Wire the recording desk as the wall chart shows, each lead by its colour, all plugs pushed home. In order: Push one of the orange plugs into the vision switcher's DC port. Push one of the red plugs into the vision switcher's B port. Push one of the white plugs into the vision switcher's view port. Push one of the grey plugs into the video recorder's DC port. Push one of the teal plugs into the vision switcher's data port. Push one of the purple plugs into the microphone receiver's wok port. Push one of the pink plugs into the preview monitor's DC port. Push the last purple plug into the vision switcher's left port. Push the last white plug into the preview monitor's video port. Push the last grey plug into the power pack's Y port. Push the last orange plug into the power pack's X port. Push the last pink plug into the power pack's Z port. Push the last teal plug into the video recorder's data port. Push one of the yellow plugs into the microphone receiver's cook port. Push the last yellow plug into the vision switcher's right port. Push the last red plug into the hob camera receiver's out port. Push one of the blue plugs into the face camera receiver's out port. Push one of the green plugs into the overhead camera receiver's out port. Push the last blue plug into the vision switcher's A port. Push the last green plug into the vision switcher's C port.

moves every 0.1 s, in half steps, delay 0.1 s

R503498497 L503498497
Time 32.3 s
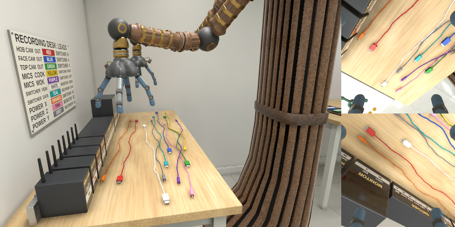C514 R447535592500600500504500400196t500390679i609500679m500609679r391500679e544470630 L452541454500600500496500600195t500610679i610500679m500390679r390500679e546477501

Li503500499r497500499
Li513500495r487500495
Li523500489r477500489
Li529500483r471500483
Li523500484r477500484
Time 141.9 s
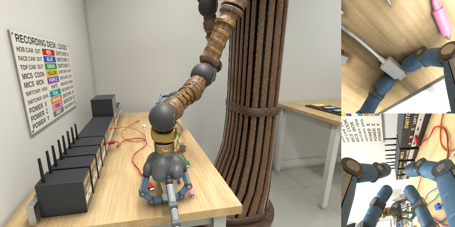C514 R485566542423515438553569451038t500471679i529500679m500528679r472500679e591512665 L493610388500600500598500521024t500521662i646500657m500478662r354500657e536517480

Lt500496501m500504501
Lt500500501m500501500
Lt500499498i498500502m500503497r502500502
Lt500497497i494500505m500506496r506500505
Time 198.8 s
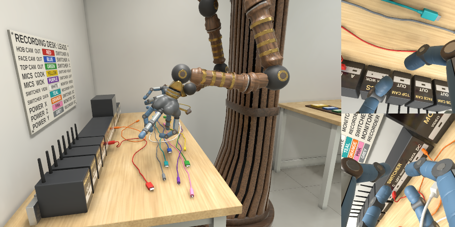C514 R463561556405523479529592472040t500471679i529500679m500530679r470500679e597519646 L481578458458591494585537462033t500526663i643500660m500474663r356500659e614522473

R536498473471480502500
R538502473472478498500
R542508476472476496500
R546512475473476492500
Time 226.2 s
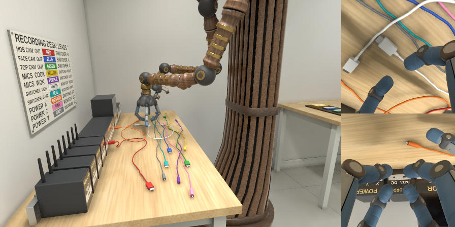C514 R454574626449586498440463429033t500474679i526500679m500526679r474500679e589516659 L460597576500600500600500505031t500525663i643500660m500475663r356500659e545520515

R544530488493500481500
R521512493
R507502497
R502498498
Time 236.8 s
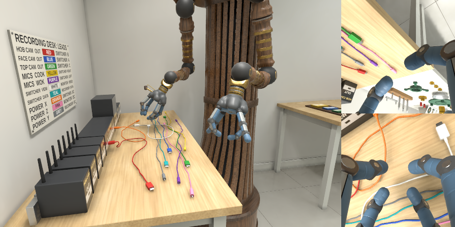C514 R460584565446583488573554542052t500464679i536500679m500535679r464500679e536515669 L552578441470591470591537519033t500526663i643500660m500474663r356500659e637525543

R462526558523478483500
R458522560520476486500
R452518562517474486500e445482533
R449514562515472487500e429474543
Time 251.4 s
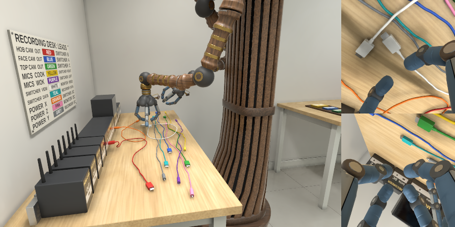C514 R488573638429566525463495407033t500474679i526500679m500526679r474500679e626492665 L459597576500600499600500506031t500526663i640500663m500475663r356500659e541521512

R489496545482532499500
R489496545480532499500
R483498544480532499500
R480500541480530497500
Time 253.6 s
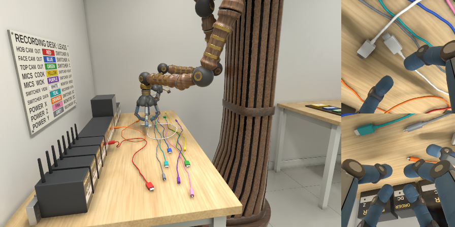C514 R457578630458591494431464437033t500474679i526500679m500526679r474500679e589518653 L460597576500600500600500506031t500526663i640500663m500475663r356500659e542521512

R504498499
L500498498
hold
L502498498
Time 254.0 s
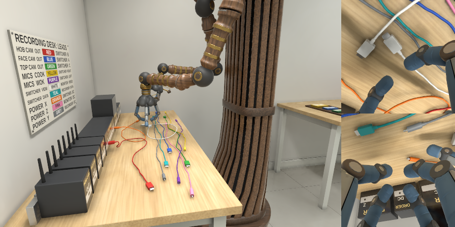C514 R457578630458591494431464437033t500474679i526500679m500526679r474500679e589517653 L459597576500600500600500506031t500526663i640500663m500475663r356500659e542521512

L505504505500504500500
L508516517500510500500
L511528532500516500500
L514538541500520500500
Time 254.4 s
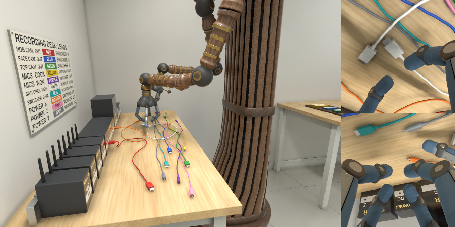C514 R457578630458591494431464437033t500474679i526500679m500526679r474500679e589517653 L460599579500600500600500501031t500526663i640500663m500475663r356500659e541521513

L513540534500518502500
L506534517
L504528503
L502522498
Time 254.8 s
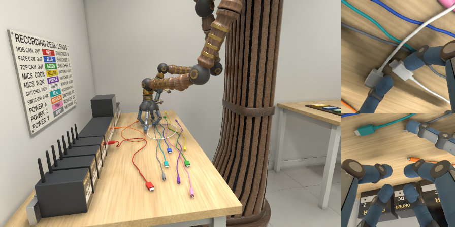C514 R457578630458591494431464437033t500474679i526500679m500526679r474500679e589517653 L462608585500600499600500491031t500526663i640500663m500475663r356500659e538519516

L502514498
hold
Li506500494
Lt500498501m500503500
Lt500496501i506500495m500505500
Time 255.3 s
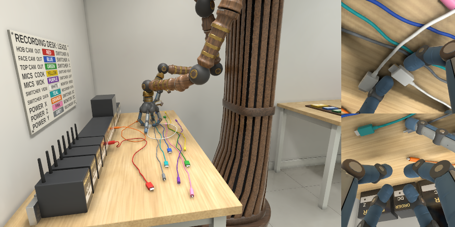C514 R457578630458591494431464437033t500474679i526500679m500526679r474500679e589517653 L462610585500600499600500491031t500525662i640500663m500475663r356500659e538519517

Lt500501501
Lm500505500
Lm500505500
Lm500505500
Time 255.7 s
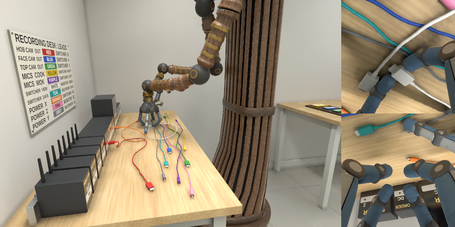C514 R457578630458591494431464437033t500474679i526500679m500526679r474500679e589518653 L462610585500600500600500491025t500524662i645500658m500480663r356500659e538519517

Lm500505500
Lm500505500
Lm500505500
Lm501500500
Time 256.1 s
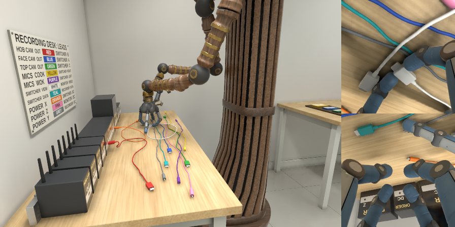C514 R457578630458591494431464437033t500474679i526500679m500526679r474500679e589517653 L462610585500600500600500491020t500525662i646500658m500486663r356500659e538519517

Lt500498500i499500501m500503498r499500499
Lt500495498i495500504m500506495r503500503
Li490500508m500506496r508500506
L502502498r510500508
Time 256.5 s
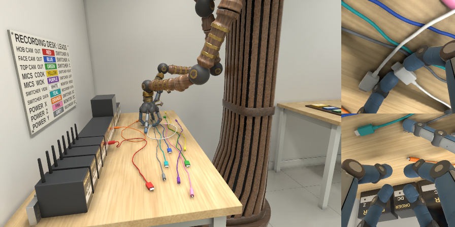C514 R457578630458591494431464437033t500474679i526500679m500526679r474500679e589517653 L462610585500600499600500491017t500524662i643500661m500488662r358500661e538519517

Li492500506r508500506
Li492500506r508500506
hold
Li492500506r508500506
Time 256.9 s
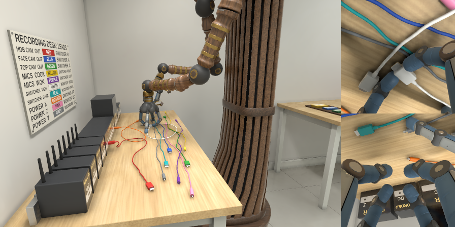C514 R457578630458591494431464437033t500474679i526500679m500526679r474500679e589517653 L462610585500600499600500491017t500524662i638500664m500488662r363500665e538519517

L502502498
L502496498
L502490498i492500506
L503486496i492500505
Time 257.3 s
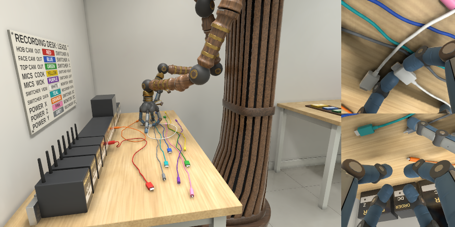C514 R457578630458591494431464437033t500474679i526500679m500526679r474500679e589518653 L462609585500600500600500491017t500524662i634500667m500488662r367500668e538519517

L503480496
L502472498
L502468498i495500503
L502466498i494500503
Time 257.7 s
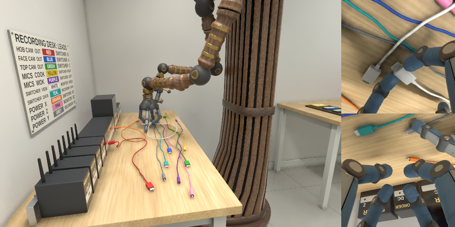C514 R457578630458591494431464437033t500474679i526500679m500526679r474500679e589517653 L462604585499600500600501491017t500524662i627500672m500488662r371500671e539519516

L502468498
L500478498i496500502
Li496500502
hold
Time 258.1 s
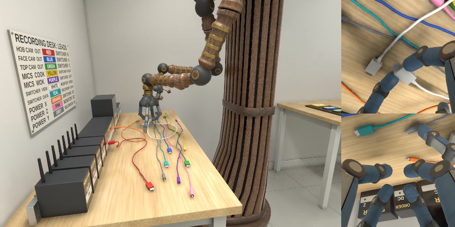C514 R457578630458591494431464437033t500474679i526500679m500526679r474500679e589517653 L462599585499600500600501491017t500524662i621500675m500488662r371500671e540520515

hold
hold
R516500502 L498492498505494495500i498500501
R531504507502498500500 L495484495510488487500t500495497i499500500m500508494
R547506511502496500500 L491478491515484482500t500494497i499500500m500509494
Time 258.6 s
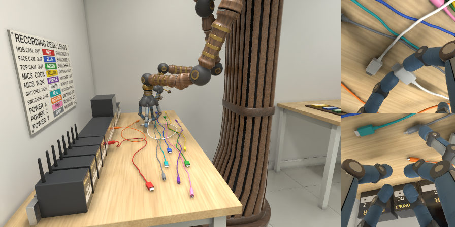C514 R458578630458591494431464437033t500474679i526500679m500526679r474500679e590517654 L462599585501600501600499493017t500524662i618500676m500488662r371500671e539519515

R553508510502496500500 L491474491517480478500i499500500
R546506505e538474528 L493470493520478477500m500509494
R534504503e525480520 L495470495522480477500
R518502501e513492508 L497472495522480477500
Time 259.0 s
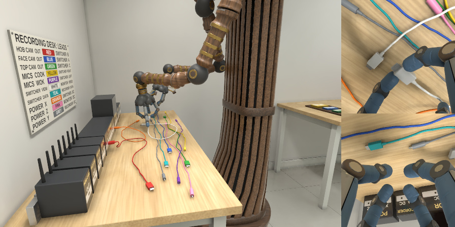C514 R468580633458591494432465435033t500474679i526500679m500526679r474500679e599511659 L460593584515598514598484506016t500523662i616500677m500488662r371500671e535518514

L499472496521480479500
R501498496500498500500 L503474496521480479500
L505474497522480477500
L507476497522482477500
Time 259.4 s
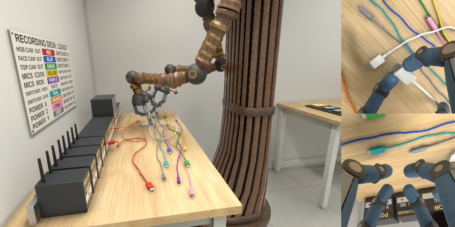C514 R470580633458591494433465435033t500474679i526500679m500526679r474500679e601510660 L460586584528589535591464518016t500523662i616500677m500488662r371500671e533518512

L509476497522482477500
L511478496522482477500
L509478495522480477500
L509480493522480477500
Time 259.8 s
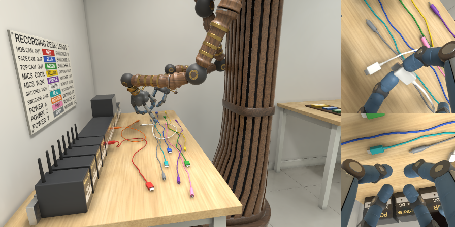C514 R470580633458591494433465435033t500474679i526500679m500526679r474500679e601510660 L461582585536578551582448523016t500523662i616500677m500488662r371500671e533518510

L509480491522480477500
L510482489522480477500
L508482487522480477500
L509482483522480477500
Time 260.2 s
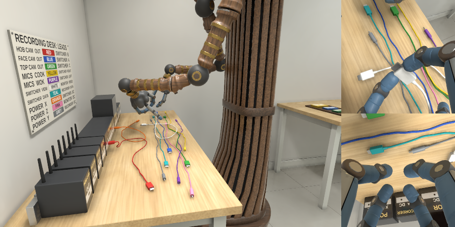C514 R470580633458591494433465435033t500474679i526500679m500526679r474500679e601510660 L463577584538562568568431525016t500523662i616500677m500488662r371500671e536519508

L507482481521482479500
L507486477521480479500
L506486475522480477500
L504486470520480477500
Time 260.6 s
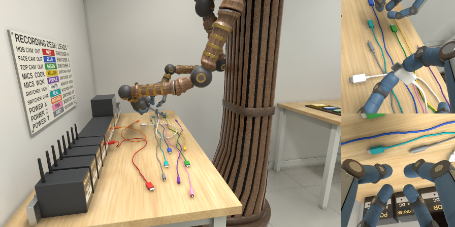C514 R470580633458591494433465435033t500474679i526500679m500526679r474500679e601510660 L464573580536544582551417522016t500523662i616500677m500488662r371500671e540521505

L505488466520478477500
L506490460520478477500
L503490456519478479500
L501492452519478479500
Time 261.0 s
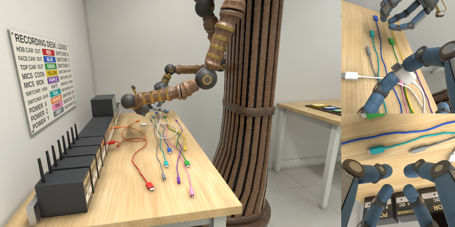C514 R470580633458591494433465435033t500474679i526500679m500526679r474500679e601510660 L464570574528526593532407516016t500523662i616500677m500488662r371500671e545523502

R502498500t500498500i503500500m500503500r497500500 L502494448518478476500
R495502503507498505500 L503496442518478476500
R487506506517494509500t500498500 L503498436517476478500
R479506507524492514500 L504500430515476478500
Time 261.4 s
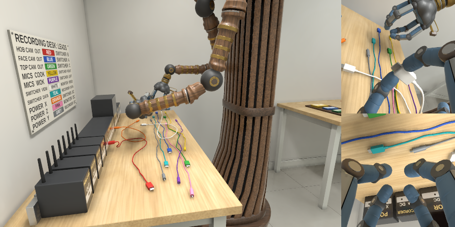C514 R469580633457590496434465434036t500472679i528500679m500528679r472500679e601510660 L463568563514509599513401507016t500523662i616500677m500488662r371500671e551525498

R473506506528490516500 L505500424515476478500
R471502502528488516500 L506502416513474478500
R472498496528486518500 L508506416513474480500
R473494492528484518500 L508504430511480483500
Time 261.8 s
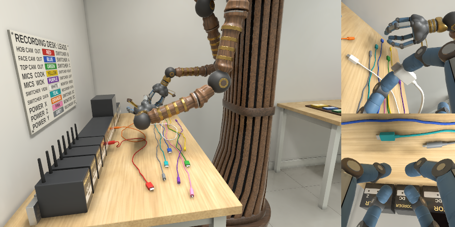C514 R463582635448585509443472423038t500471679i529500679m500529679r471500679e599511659 L464568546496498600496400498016t500523662i616500677m500488662r371500671e560527494

R473490488527482520500 L509502451508488489500
R474488482527482520500 L506500477505494495500
R475486478525482520500
R476484472523480520500 L502500500500500500500
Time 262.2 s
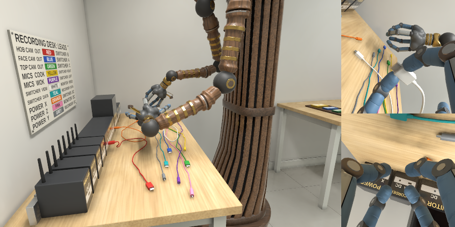C514 R456580633435574517457482412038t500471679i529500679m500529679r471500679e598512659 L464568535485493599487401491016t500523662i616500677m500488662r371500671e565527493

R481482467523478520500
R484480461523478520500
R484480455522478517500
R487480450520476517500e491500505
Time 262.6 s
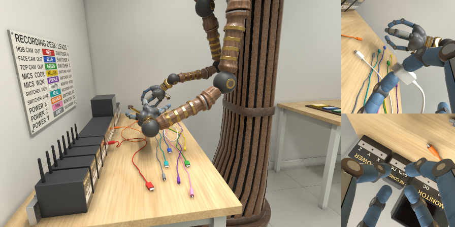C514 R450576626423561518473494404038t500471679i529500679m500529679r471500679e597513658 L464569535484493599487401491016t500523662i616500677m500488662r371500671e565527493

R490480448519476519500e493500507
R494482445519476519500
R499482441520474517500
R503480438518474517500
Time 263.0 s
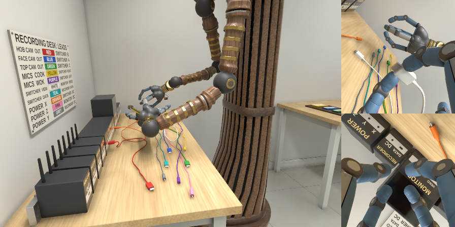C514 R447571615413548512491507401038t500471679i529500679m500529679r471500679e595513659 L464569535484493599487401491016t500523662i616500677m500488662r371500671e565527493

R505482436518474517500
R508484432518472517500
R512486431518472517500
R519488428516472516500
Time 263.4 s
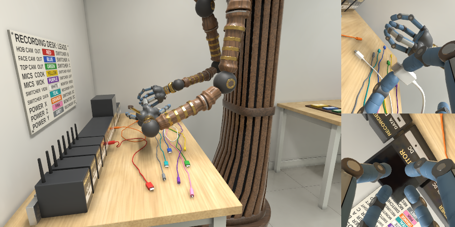C514 R448567598406535497511523403038t500471679i529500679m500529679r471500679e595513659 L465569535485493599487401491016t500523662i616500677m500488662r371500671e565527493

R523488429516472516500e488498512
R527490427516470515500
R529492426516470515500
R535494426516470515500
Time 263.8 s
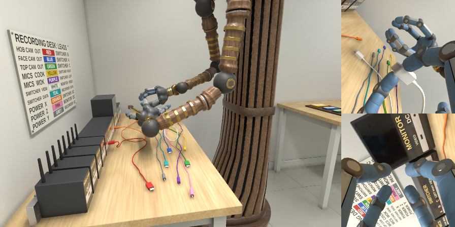C514 R452564584405526483526536410038t500471679i529500679m500529679r471500679e593513661 L464569535484493599487401491016t500523662i616500677m500488662r371500671e565527493

R539496427516470515500
R543498428516470515500
R547500428514470514500
R553502429514470512500
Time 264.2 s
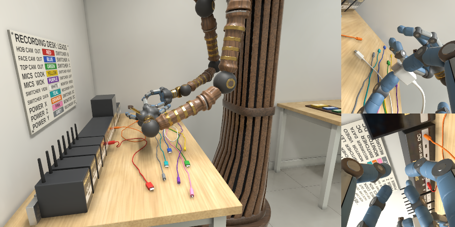C514 R460563567408519465540550423038t500471679i529500679m500529679r471500679e589513664 L464569535485493599487401491016t500523662i616500677m500488662r371500671e565527493

R557504432516470513500
R558508434516470515500
R560510436514470512500
R550508451511476510500
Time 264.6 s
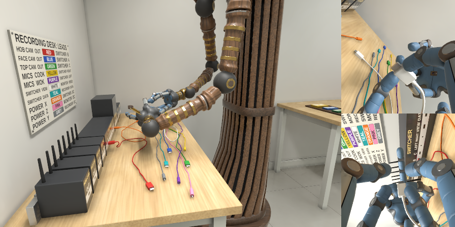C514 R472565551416516448549563440038t500471679i529500679m500529679r471500679e584512668 L464569535484493599487401491016t500523662i616500677m500488662r371500671e565527493

R535504467509484507500
R521502483506490503500
hold
hold
